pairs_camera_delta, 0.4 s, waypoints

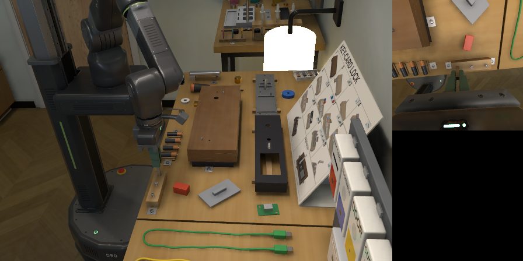R -105 82 1042, 8 83 56, -14 56 -81, 7. Camera 721, -8 -82 -56

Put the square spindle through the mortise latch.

position x=-1 y=-17 z=-10 rotation rx=-0.1 ry=+0.0 rz=+0.0 grip=-7
